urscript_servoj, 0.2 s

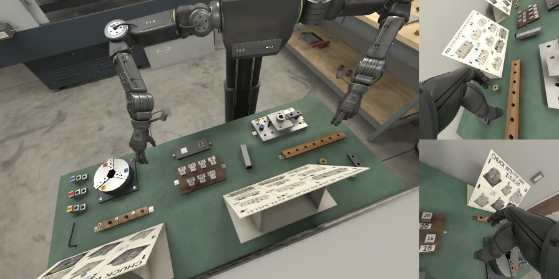R joints 12 89 -31 110 50 -49 59, 463 -461 205, 0 0 -100, 94 -34 0, 65, tips 13 0 104, 20 78 105, 5 78 105, -8 34 56, -18 33 50. L joints 81 97 -112 130 66 -30 6, 359 312 176, 0 0 -100, -83 56 0, 53, tips 13 -6 105, 20 -72 106, 6 -72 106, -8 -34 55, -18 -33 50. Torso joints 887. Base. Camera 842 -196 815, -56 -4 -83, 6 99 -8
servoj([0.2146, 1.5500, -0.5423, 1.9280, 0.8645, -0.8485, 1.0237]) # right
rq_move(48) # right
set_thumb([0.013, 0.000, 0.104]) # right
set_index([0.020, 0.078, 0.105]) # right
set_middle([0.005, 0.078, 0.105]) # right
set_ring([-0.008, 0.034, 0.056]) # right
set_little([-0.018, 0.033, 0.050]) # right
servoj([1.4123, 1.6844, -1.9466, 2.2762, 1.1492, -0.5160, 0.1126]) # left
rq_move(87) # left
set_thumb([0.013, -0.006, 0.105]) # left
set_index([0.020, -0.072, 0.106]) # left
set_middle([0.006, -0.072, 0.106]) # left
set_ring([-0.008, -0.034, 0.055]) # left
set_little([-0.018, -0.033, 0.050]) # left
set_torso([0.887])
set_base([0.000, 0.000, 0.0000])

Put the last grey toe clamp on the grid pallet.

servoj([0.2162, 1.5474, -0.5411, 1.9268, 0.8653, -0.8520, 1.0206]) # right
servoj([1.4203, 1.6535, -1.9851, 2.2734, 0.8725, -0.5385, 0.4894]) # left
set_little([-0.017, -0.033, 0.050]) # left
set_base([0.000, 0.000, 0.0002])
